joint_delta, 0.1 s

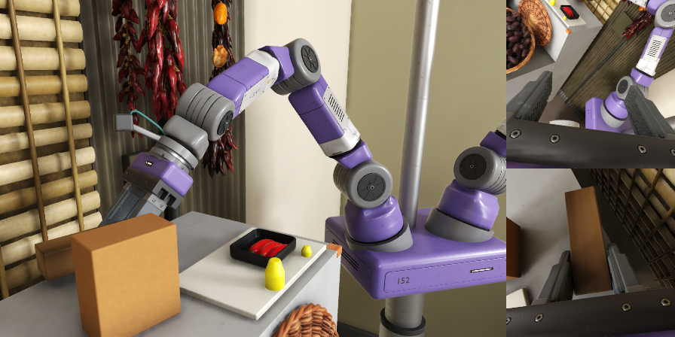R joints 95 11 50 87 130 -31 38, 335 -705 37, 34 -62 -71, -88 -48 0, 44. L joints 14 17 28 77 38 94 114, 388 39 227, -25 -87 -42, -93 11 34, 94. Torso joints 400. Camera 871 -633 266, -94 22 -25, 22 97 0

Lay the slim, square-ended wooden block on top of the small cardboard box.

R454503511435502422494492
